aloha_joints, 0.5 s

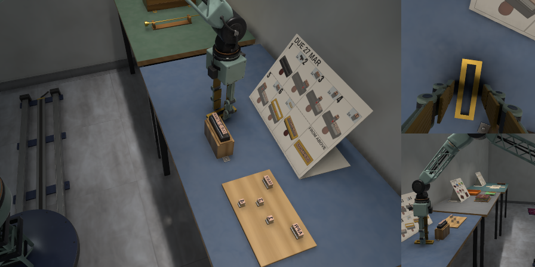R joints -3 58 80 0 42 -10, 948 46 33, -1 0 -100, 23 -97 0, 56. Torso joints 163. Camera 586 -728 818, 23 64 -74, 94 -33 0
[-0.050, 1.018, 1.401, 0.002, 0.728, -0.182, 0.32, 0.163]

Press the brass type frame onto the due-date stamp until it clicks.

[-0.050, 1.023, 1.402, 0.002, 0.719, -0.182, 0.09, 0.163]
